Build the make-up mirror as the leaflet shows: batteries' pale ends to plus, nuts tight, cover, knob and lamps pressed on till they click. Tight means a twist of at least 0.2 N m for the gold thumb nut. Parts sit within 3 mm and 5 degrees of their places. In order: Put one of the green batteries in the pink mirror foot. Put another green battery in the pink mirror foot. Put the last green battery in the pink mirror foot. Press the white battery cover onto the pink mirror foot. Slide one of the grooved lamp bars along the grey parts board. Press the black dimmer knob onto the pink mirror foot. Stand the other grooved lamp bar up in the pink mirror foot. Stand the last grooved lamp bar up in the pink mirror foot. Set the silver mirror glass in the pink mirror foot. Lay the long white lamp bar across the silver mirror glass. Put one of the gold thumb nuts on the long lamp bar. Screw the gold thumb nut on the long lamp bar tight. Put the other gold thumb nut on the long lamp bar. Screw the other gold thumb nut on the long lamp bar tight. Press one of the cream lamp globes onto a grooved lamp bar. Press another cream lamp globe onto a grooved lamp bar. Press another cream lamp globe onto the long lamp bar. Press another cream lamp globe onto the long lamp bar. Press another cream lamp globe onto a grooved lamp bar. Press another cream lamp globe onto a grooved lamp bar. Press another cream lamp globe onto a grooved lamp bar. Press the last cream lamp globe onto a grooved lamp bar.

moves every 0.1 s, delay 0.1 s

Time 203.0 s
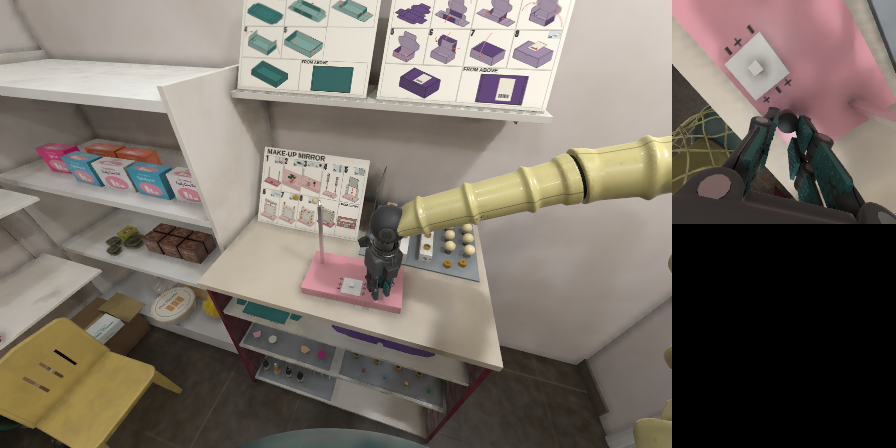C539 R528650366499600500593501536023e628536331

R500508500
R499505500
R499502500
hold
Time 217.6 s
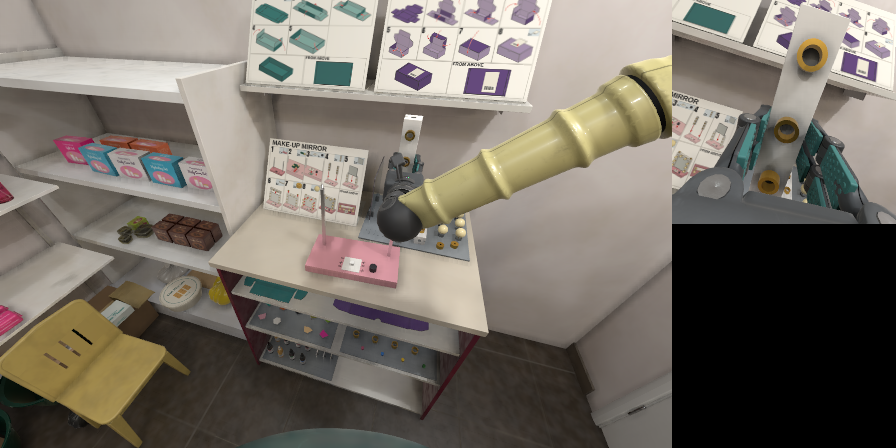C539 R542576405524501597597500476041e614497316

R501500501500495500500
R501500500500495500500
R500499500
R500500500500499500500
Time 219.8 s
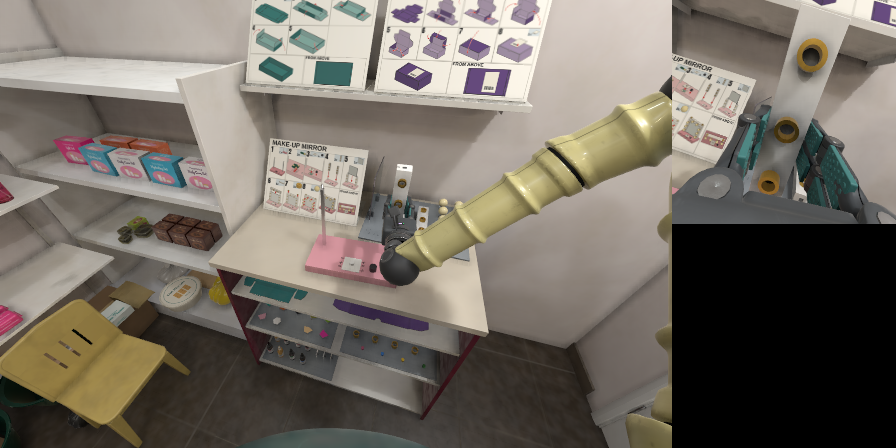C539 R543610406517501599599500483041e610519334

R499545500e489534522
R500544500e490535520
R500541499e491532517
R500533499
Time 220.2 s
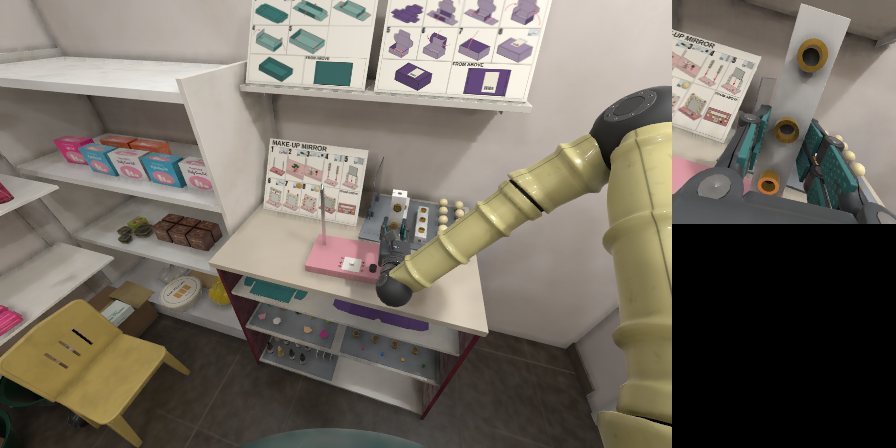C539 R543628406517501599599500483040e606534344

R500522500
R499510500
hold
hold
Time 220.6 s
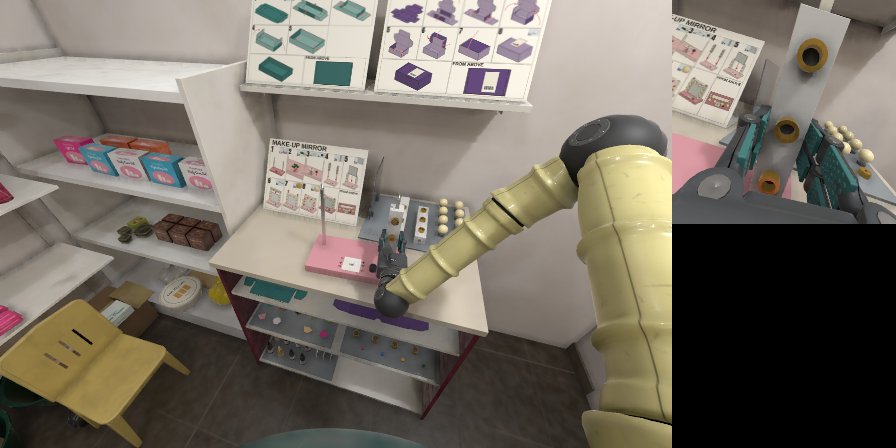C539 R543640406517501599599500483040e603543348

R500501499499500500513
hold
hold
hold
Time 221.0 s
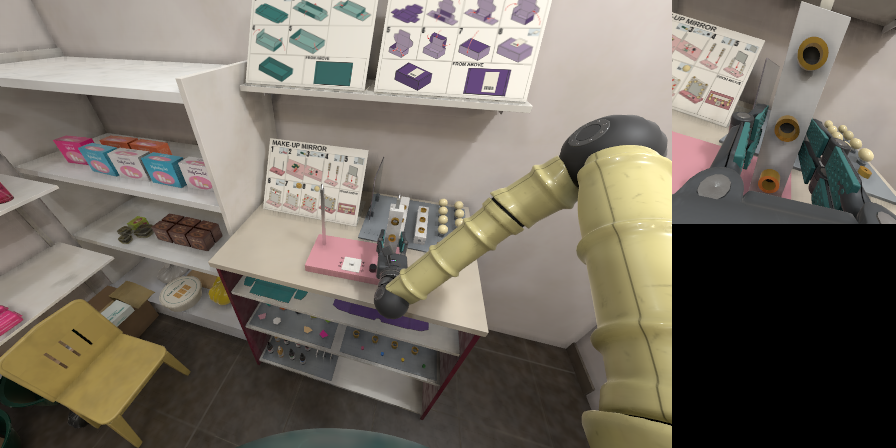C539 R543641405517501599599500483054e604543348

hold
hold
R497500489
R495500477499500500500
R499500469495501502500e505497497
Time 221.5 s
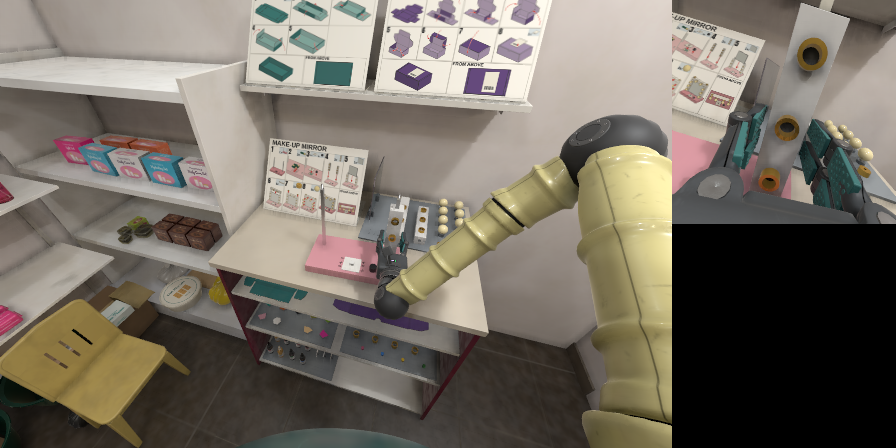C539 R543641404517501599599500483053e604543348

R506500467490502504500e515491490
R515501473486501504500
R522502483484501505500
R525501492482501505500
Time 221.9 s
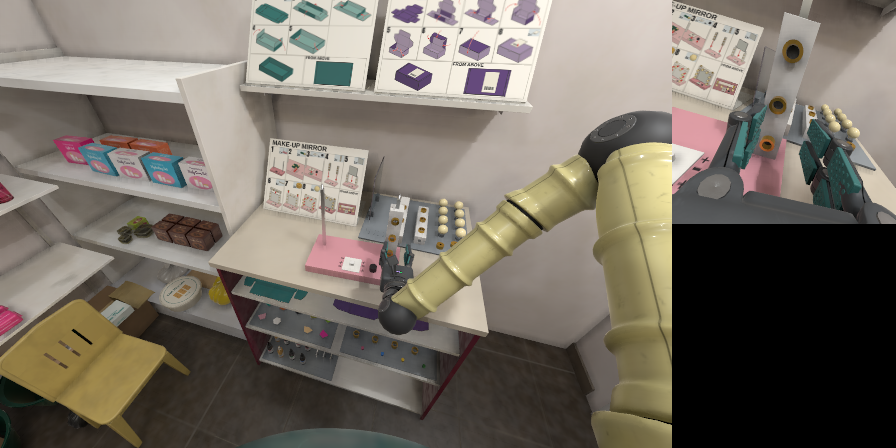C539 R545641391518515597598501482053e610540344

R525501499482500505500
R522501505482500504500e529472467
R520501508481500504500
R517501512481500504500
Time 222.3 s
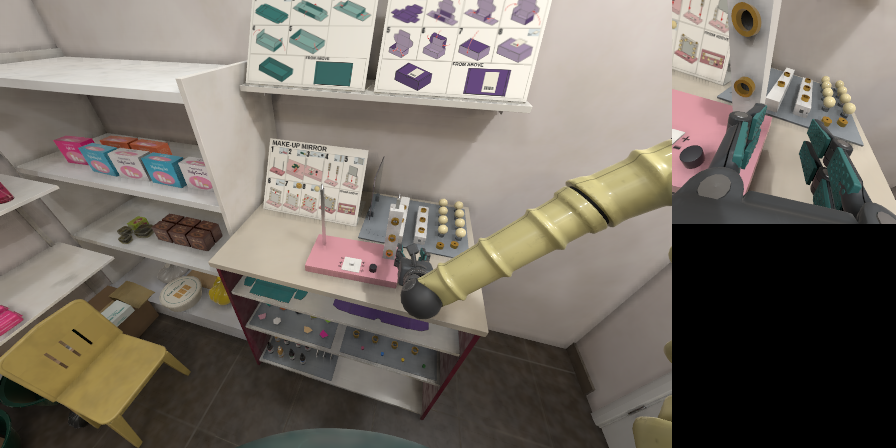C539 R555642390517541590598503480053e626529330

R515501515481501504500
R513501519481501503500
R512501521481501503500
R511501523481501503500
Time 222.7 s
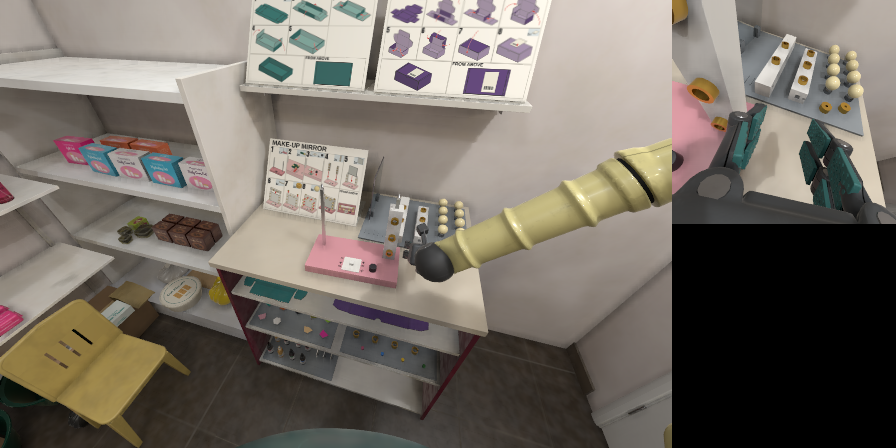C539 R562643396515565574598503478053e630519320

R511501525481501504500e473471501
R510502526483501504500e466473506
R509501526484501503500e471483508
R509502527484501503500e490503509
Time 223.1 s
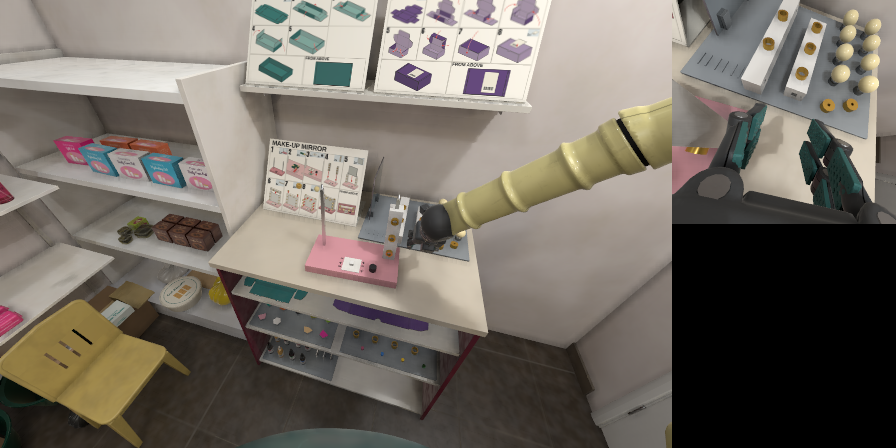C539 R567644407511583554597502476053e620508320

R510502529485502504500e509522510
R511505530485502504500e515532513
R512505534483502504500e512539518
R512505538482502504500
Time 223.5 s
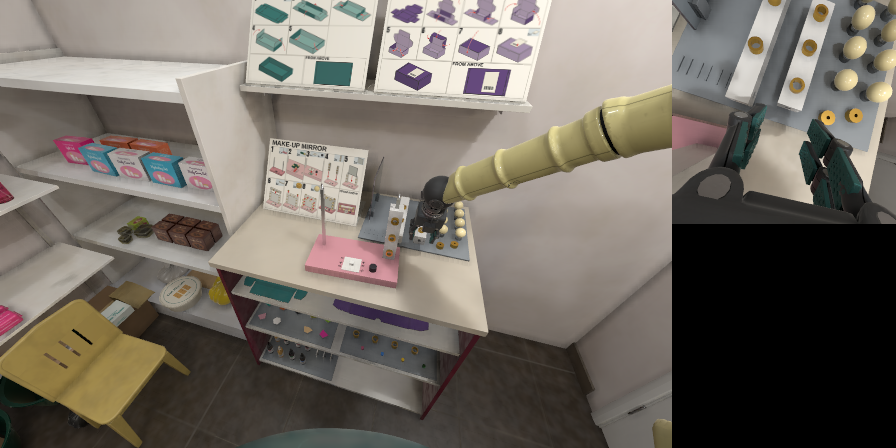C539 R571645420507594534596502474053e620514325

R512505541483502505500
R512505539484502505500
R510505530488502504500
R506503520492501502500
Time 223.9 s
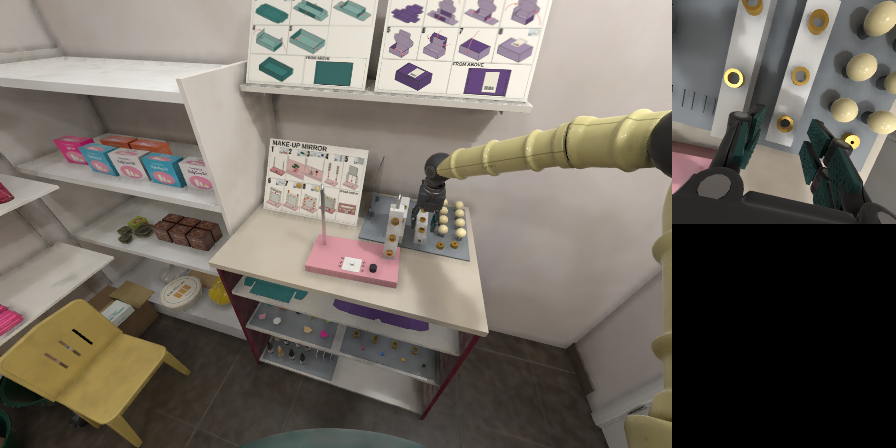C539 R577647437501600507595501470053e619533336

R503500509
hold
hold
hold
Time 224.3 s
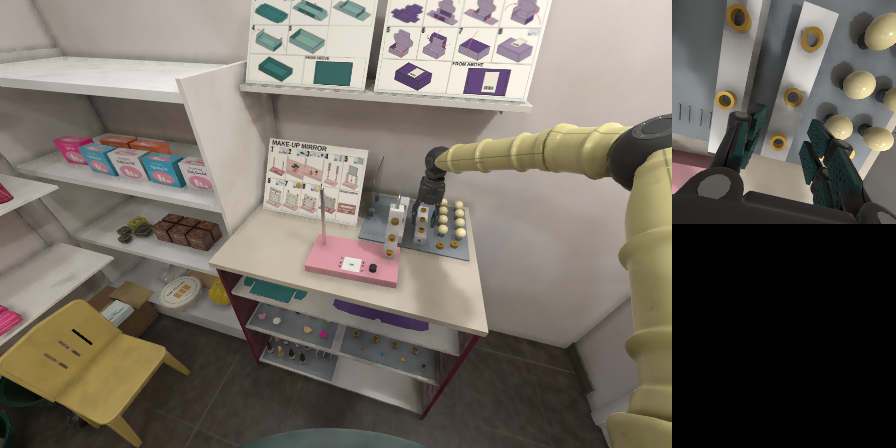C539 R579648443499600500595501469053e617540340

R499506501
R499513500
R499518500
R500519500
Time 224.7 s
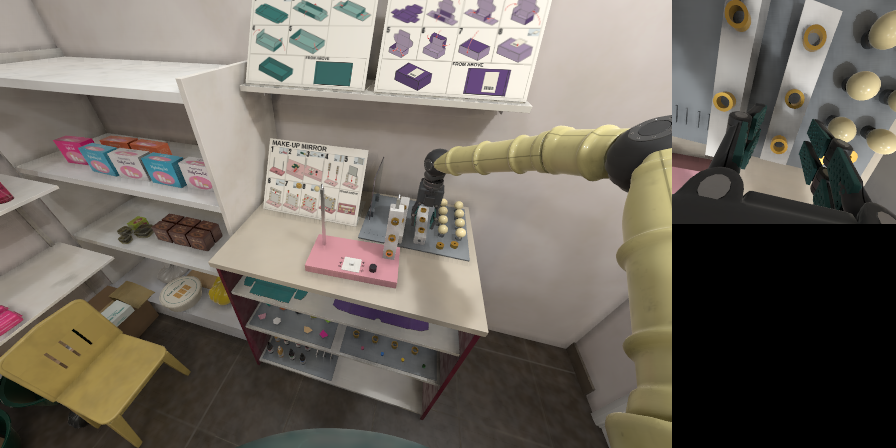C539 R578650443499600500595501469053e616541341

R500518500
R500514499
R499508499
hold
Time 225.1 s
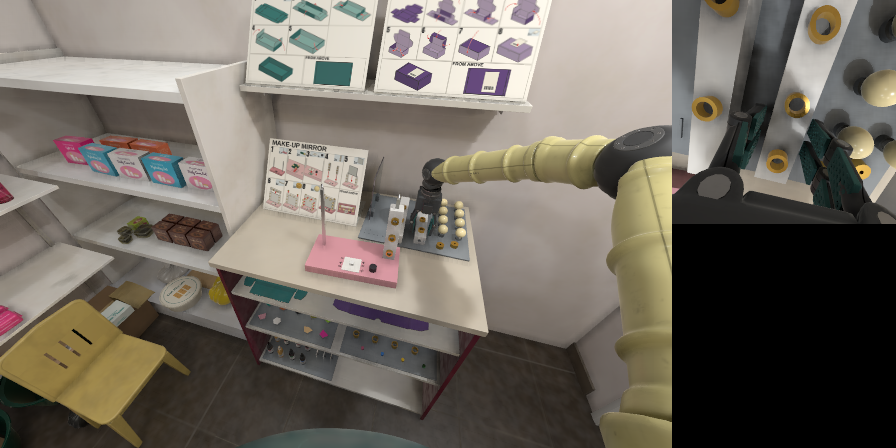C539 R578657443499600500595501469053e616545342

hold
R500499500500500500460
R500499500500500500460
R499499500500500500460
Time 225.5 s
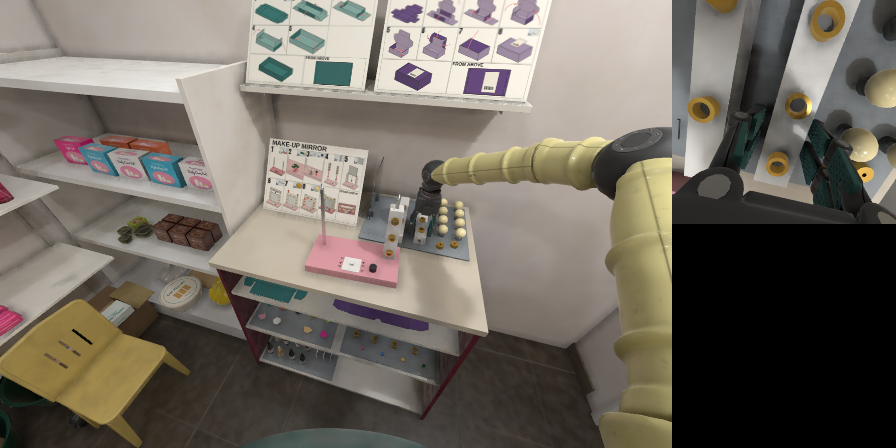C539 R578659443499600500595501470052e616546343

R499499499500500500460
hold
hold
hold
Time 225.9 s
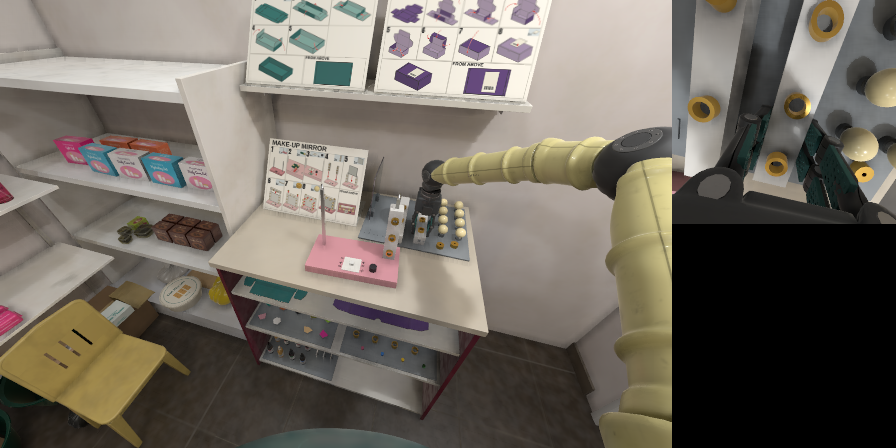C539 R578659443499600500595501469039e616546343

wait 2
R500489500
R499476500
R496464500503499499500
R492459498506498498500
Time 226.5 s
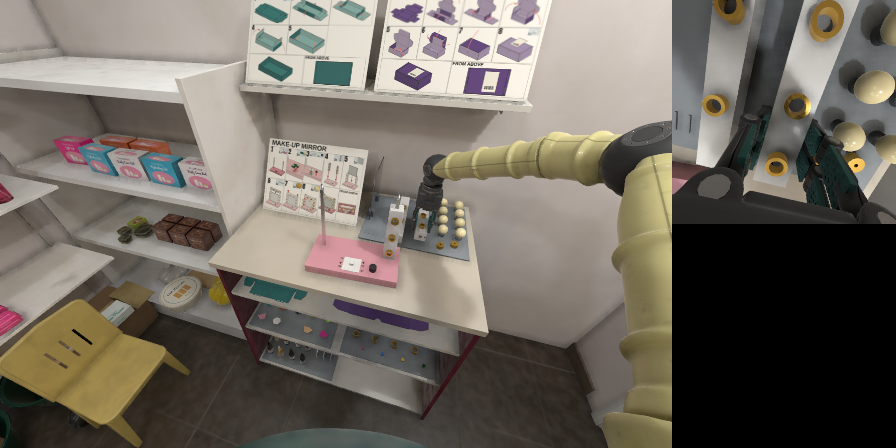C539 R578652443499600501595501470039e616543341

R486455498511497497500
R481456497515495496500
R478456497516494496500
R477458497516495496500e493457480
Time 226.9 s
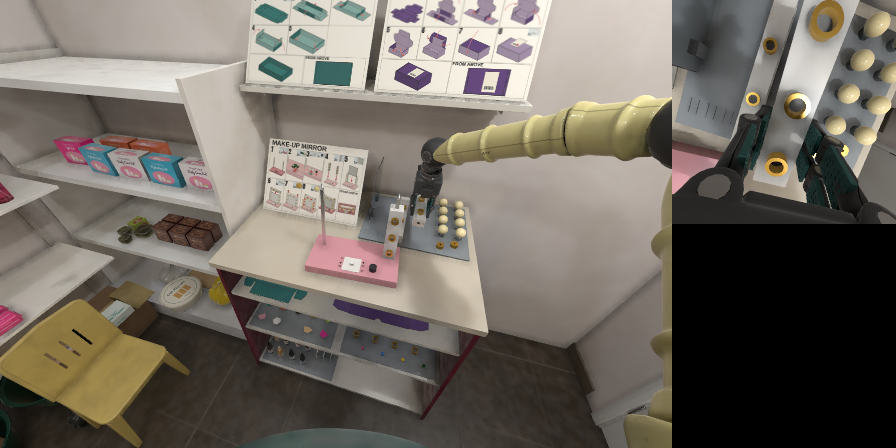C539 R572634442504598519597501476039e618528335

R476460497517496497500
R474463496517496497500
R472465495517496497500
R470467495517496497500
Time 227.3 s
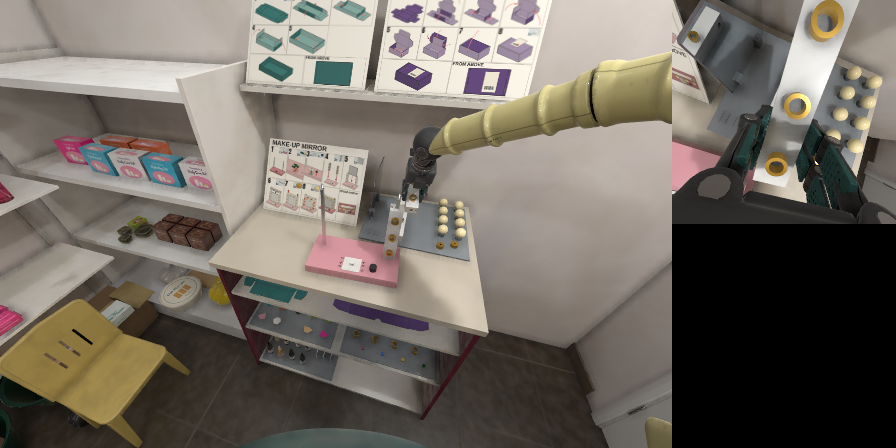C539 R561617440506590544598502482039e614510326

R468469495518497497500
R466471494518497498500
R464472493518497498500
R464473492518498499500
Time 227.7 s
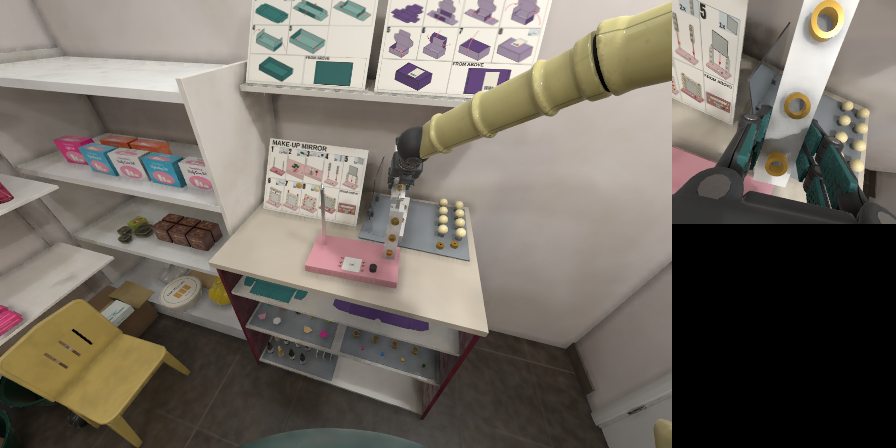C539 R548604438507575566599502488039e603494320

R461475492518499499500
R460476491518500499500
R457477490518500499500
R456478489519500499500
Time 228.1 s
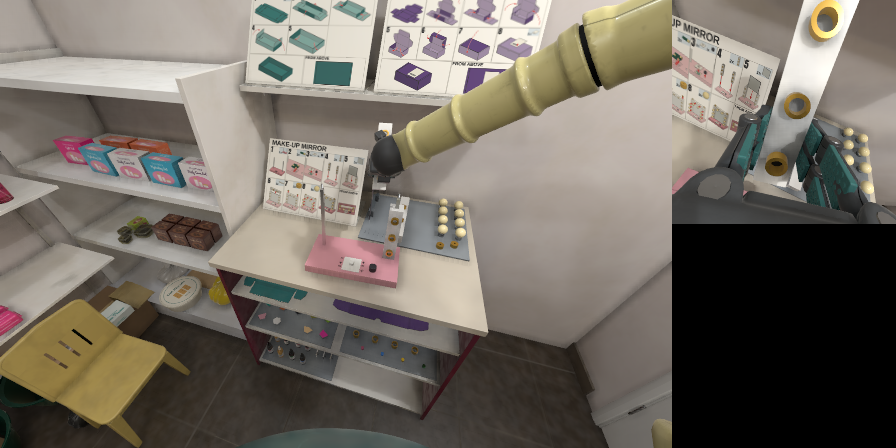C539 R530593434507555583599503489039e597490319

R456479487519502498500
R455480485518503498500
R453483484517504497500
R454486483517506496500e442499515
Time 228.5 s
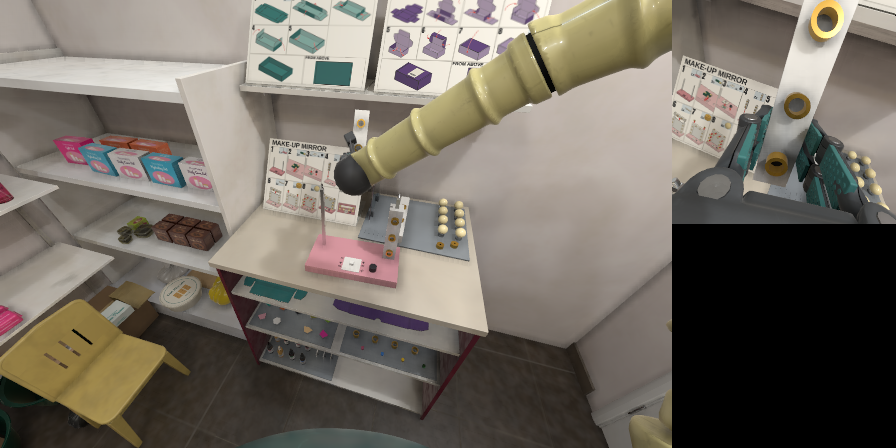C539 R511584427511530595599504488039e586491324

R454493483517507495500e432501515
R455498484515507495500e431507515
R464502487512507495500e442510512
R475503491508505496500e457510509
